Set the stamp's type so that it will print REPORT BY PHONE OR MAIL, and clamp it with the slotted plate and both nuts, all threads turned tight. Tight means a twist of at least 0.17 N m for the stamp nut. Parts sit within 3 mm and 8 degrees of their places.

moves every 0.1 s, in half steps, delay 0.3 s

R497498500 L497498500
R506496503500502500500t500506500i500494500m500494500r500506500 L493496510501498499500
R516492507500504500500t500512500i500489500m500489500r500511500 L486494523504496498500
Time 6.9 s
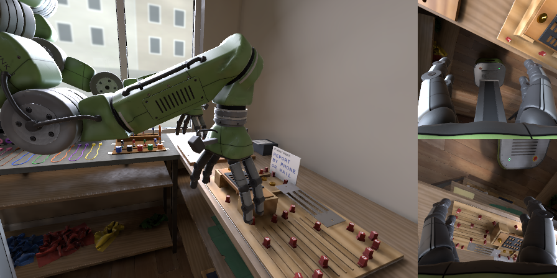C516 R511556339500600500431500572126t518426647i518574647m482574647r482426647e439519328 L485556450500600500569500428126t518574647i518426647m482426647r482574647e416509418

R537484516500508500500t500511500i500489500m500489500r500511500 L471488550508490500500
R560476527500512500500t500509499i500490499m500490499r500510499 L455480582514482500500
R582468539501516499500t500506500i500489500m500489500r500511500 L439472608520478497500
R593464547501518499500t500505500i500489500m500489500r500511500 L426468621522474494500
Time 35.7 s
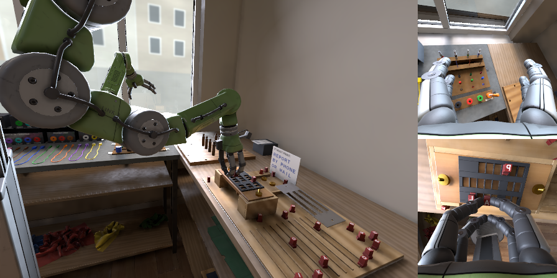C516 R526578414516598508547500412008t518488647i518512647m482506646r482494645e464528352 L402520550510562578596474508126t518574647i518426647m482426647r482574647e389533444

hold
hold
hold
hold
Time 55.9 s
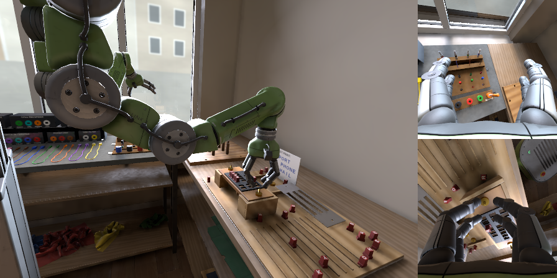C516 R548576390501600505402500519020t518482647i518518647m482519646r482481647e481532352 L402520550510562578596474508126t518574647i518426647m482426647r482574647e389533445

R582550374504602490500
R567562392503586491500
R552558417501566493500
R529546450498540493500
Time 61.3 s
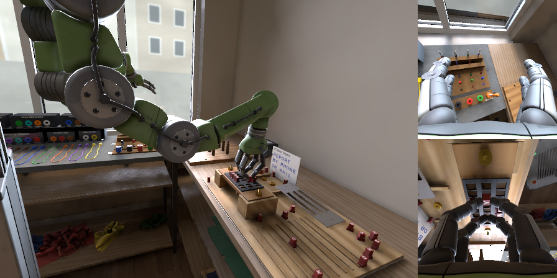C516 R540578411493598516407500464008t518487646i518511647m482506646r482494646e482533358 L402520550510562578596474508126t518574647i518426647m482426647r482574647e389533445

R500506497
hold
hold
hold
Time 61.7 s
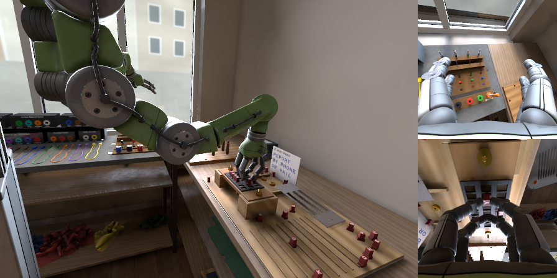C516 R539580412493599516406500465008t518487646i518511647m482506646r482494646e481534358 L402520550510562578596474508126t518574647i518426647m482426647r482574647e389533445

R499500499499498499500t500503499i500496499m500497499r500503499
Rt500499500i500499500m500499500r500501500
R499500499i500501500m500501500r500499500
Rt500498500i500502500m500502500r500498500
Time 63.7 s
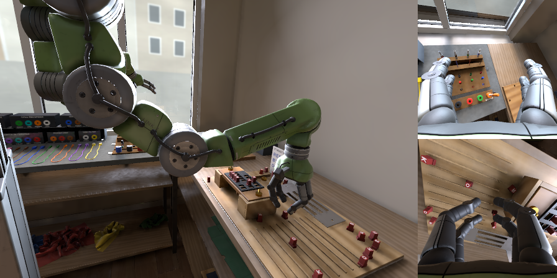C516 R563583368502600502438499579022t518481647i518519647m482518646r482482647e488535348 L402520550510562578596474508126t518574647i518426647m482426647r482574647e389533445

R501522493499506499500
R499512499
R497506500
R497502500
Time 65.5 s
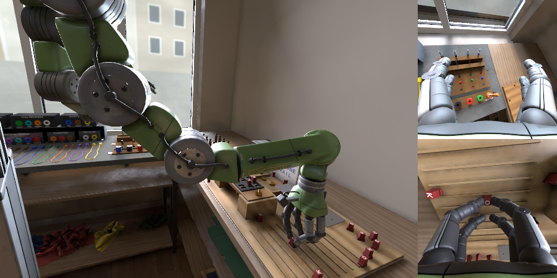C516 R567598359500600500469500595009t518488648i518513648m482510647r482490647e492537344 L402520550510562578596474508126t518574647i518426647m482426647r482574647e389533445

R490434510500514500500t500508497i500488496m500492496r500507496
R479412525500530500500t500508497r500507497
R464412549500558500500
R445428572500584500500
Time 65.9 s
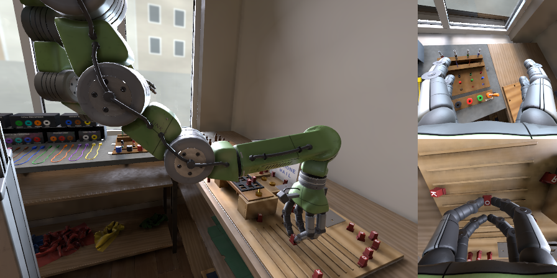C516 R567594359500600500470500595008t518488647i518513647m482506647r482493646e491537344 L402520550510562578596474508126t518574647i518426647m482426647r482574647e389533445

R430458591501604501500
R422482599501614501500
R417496601501616501500
R422498594501608501500
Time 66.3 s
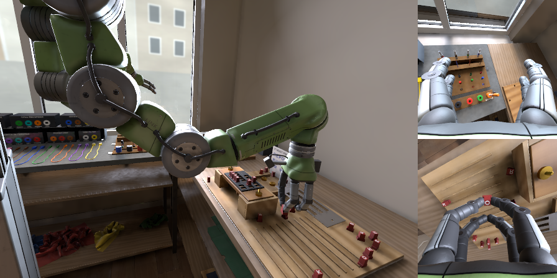C516 R560577369501600500509500600008t518489647i518512647m482505646r482493646e488535348 L402520550510562578596474508126t518574647i518426647m482426647r482574647e389533445

R435500574503586503500
R454502551503560503500
R475506526501532501500
R492510509
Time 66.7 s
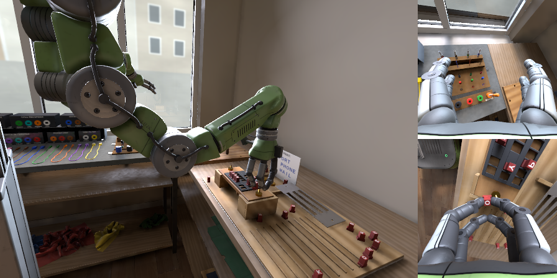C516 R545575387501600499573499568008t518489647i518512647m482505646r482493646e480539354 L402520550510562578596474508126t518574647i518426647m482426647r482574647e389533445

R500512500
R500510497
R500506497
R499502499
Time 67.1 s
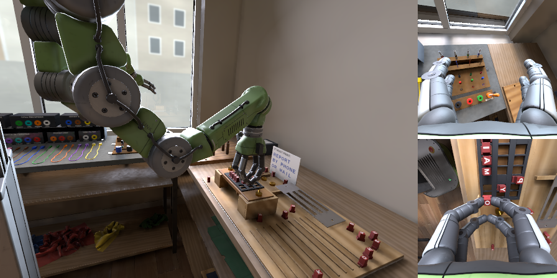C516 R537576397501600500593500536007t518489647i518512647m482505646r482493646e478541356 L402520550510562578596474508126t518574647i518426647m482426647r482574647e389533445

hold
hold
hold
hold
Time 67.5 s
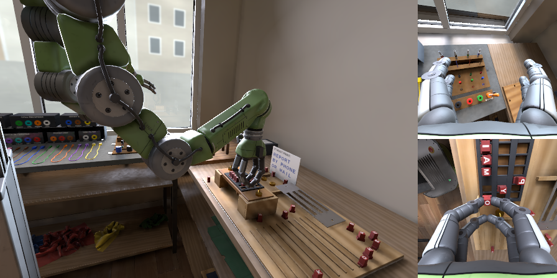C516 R537578397500600500593500536007t518489647i518512647m482505646r482493646e478542355 L402520550510562578596474508126t518574647i518426647m482426647r482574647e389533445

hold
R500506497499500499500
R500512497497500497500
R499512499
R499510499
R500508497
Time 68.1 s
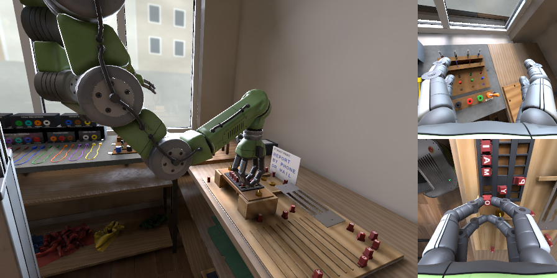C516 R537579397501600499593500536007t518489647i518512647m482505646r482493646e477542355 L402520550510562578596474508126t518574647i518426647m482426647r482574647e389533445

R500506497
hold
R497500497
hold
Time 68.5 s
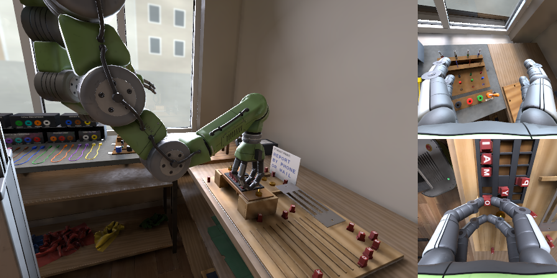C516 R537581397501600499593499536007t518489647i518512647m482505646r482493646e477543355 L402520550510562578596474508126t518574647i518426647m482426647r482574647e389533445

hold
R499500499t500505498i500491497m500495498r500505498
R499500499501498499500t500502499i500497499m500498499r500502499
R500500497t500499500i500501500m500501500r500499500
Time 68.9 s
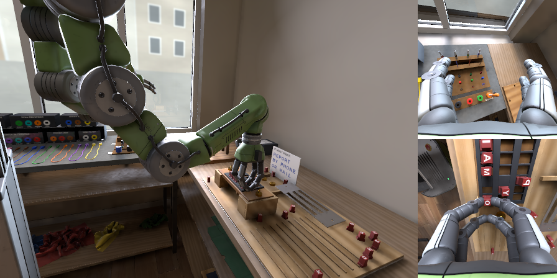C516 R537582397502600499593499536007t518489647i518512647m482505646r482493646e477544355 L402520550510562578596474508126t518574647i518426647m482426647r482574647e389533445

R500500497500500500500t500499500i500501500m500501500r500499500
Rt500498500i500502500m500502500r500498500
R499494499500502500500t500498500i500502500m500502500r500497500
R499482499t500495500i500505500m500507500r500493500
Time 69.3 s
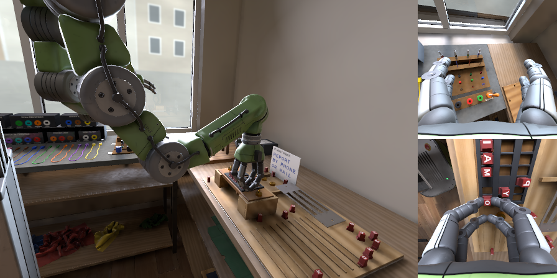C516 R537582397502600499593498537009t518488647i518513648m482506646r482493646e476544355 L402520550510562578596474508126t518574647i518426647m482426647r482574647e389533445

R501472496t500497499i500503499m500508500
R507474484504502501500i500501499m500507500r500495500
R513482469507506504500
R527492440513510507500
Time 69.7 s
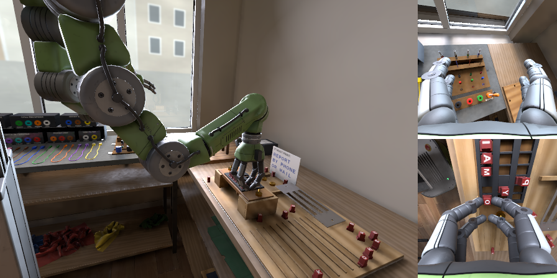C516 R537581397502600499593499536015t518485647i518516648m482509646r482489646e477543355 L402520550510562578596474508126t518574647i518426647m482426647r482574647e389533445

R539500418519512507500m500501500
R539502418519514507500
R532506431516512507500
R519528457510508504500
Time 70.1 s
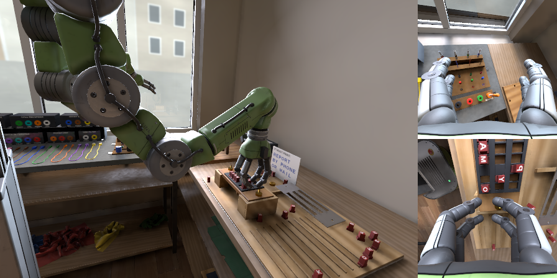C516 R540577391499600504595499532018t518483646i518517647m482516646r482484646e478542352 L402520550510562578596474508126t518574647i518426647m482426647r482574647e389533445

R507552481
R500562494
R499558499
R499546499501500499500
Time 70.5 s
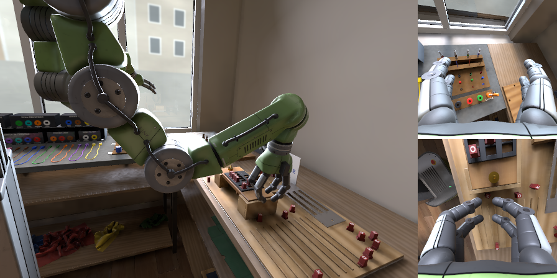C516 R547580377496599517597500524018t518483646i518517647m482516646r482484646e481544346 L402520550510562578596474508126t518574647i518426647m482426647r482574647e389533445

R499534499
R499522499
R499512499
R500506497
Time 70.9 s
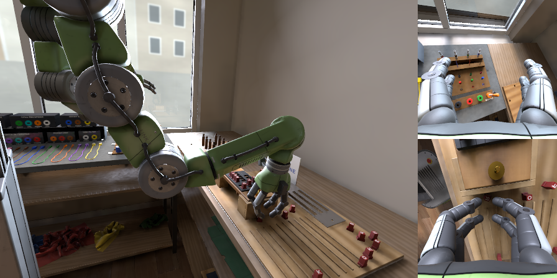C516 R547591377495599516597501524018t518483646i518517647m482516646r482484646e478546344 L402520550510562578596474508126t518574647i518426647m482426647r482574647e389533445

R499502499
R499500499
hold
hold
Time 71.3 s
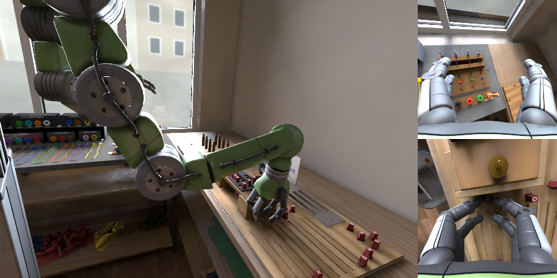C516 R548595376496598517597500524018t518483646i518517647m482516646r482484646e477547344 L402520550510562578596474508126t518574647i518426647m482426647r482574647e389533445

R500504500500502500500
R499510501
R499514501
R499512499
R499508499
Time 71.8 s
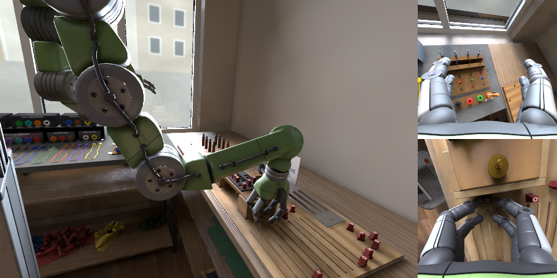C516 R548597377496598517597500523018t518483646i518517647m482516646r482484646e477547344 L402520550510562578596474508126t518574647i518426647m482426647r482574647e389533445

hold
hold
R500500497
hold
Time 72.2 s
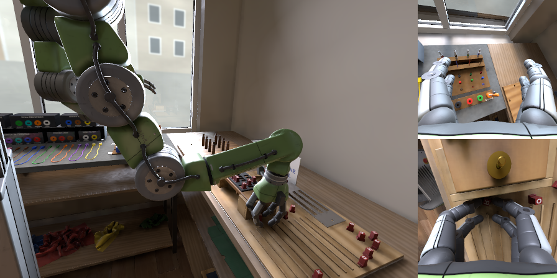C516 R548599377496598517597500523018t518483646i518517647m482516646r482484646e477547344 L402520550510562578596474508126t518574647i518426647m482426647r482574647e389533445

hold
R499498499t500502500i500497499m500497500r500502500
Rt500504500i500494499m500495500r500504500
Rt500504500i500495500
Rt500504500i500496500m500495500r500504500
Rt500499500i500501500m500495500r500504500
R499496499t500499500m500495500r500504501
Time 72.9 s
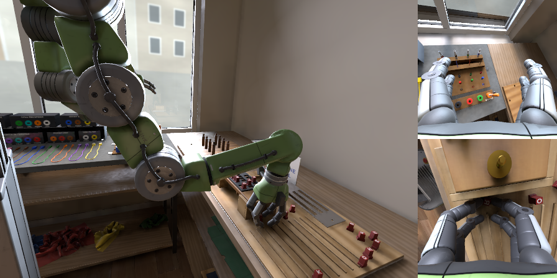C516 R548599377496598517597500523012t518486646i518514646m482513647r482486646e477547344 L402520550510562578596474508126t518574647i518426647m482426647r482574647e389533445

R499482499m500495500r500504501
R499464499m500496500r500505500
R499434499t500502500i500497500m500498499r500503499
R500410500t500506498i500492497m500493496r500507496
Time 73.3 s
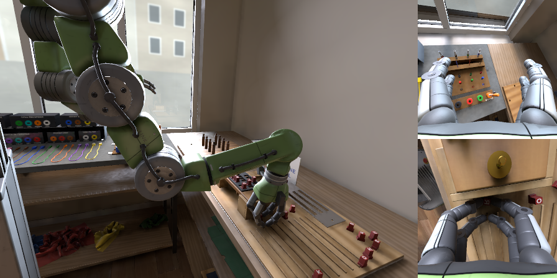C516 R547598377496598517597500523012t518486647i518514647m482508647r482491647e477547344 L402520550510562578596474508126t518574647i518426647m482426647r482574647e389533445

R500406506t500505500i500496500m500498499r500504499
R502418516499496501500t500504500i500497500m500498500r500503500
R508446541499488501500t500503501i500498501
R513472565500480500500t500504501i500497501e533468532 Le501502501
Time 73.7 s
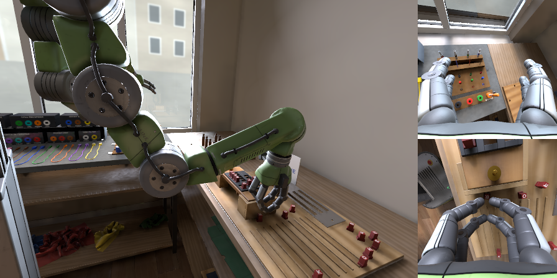C516 R548586377497598517597499523007t518488646i518511646m482506646r482493647e479546345 L402520550510562578596474508126t518574647i518426647m482426647r482574647e389533445

R515490583500474500500t500504500i500496500e535470542
R515496592501472501500t500502499i500498499m500495498r500505498e538472547
R512502578501478501500t500505497i500492496m500490496r500510495e532480542
R510504554501486499500t500504498i500494498m500492497r500508497e520486528
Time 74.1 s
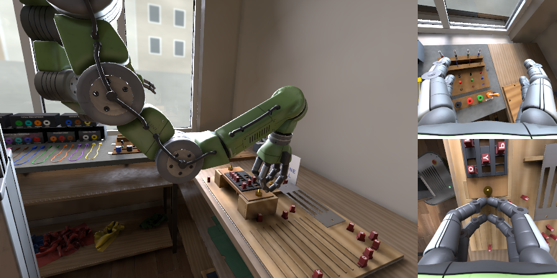C516 R549574385495599516595500531000t518493647i518508646m482507647r482493648e485540349 L402520550510562578596474508126t518574647i518426647m482426647r482574647e389533445

R503514525501492499500i500495498
R500522506
R500520497m500493497r500507497
R498514496t500503499m500494497
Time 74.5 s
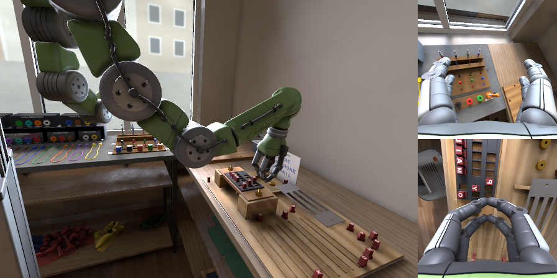C516 R552575402492599514588501547000t518494646i518507646m482506647r482494647e492535358 L402520550510562578596474508126t518574647i518426647m482426647r482574647e389534445

R500506497i500496498
hold
R499500499r500506497
hold
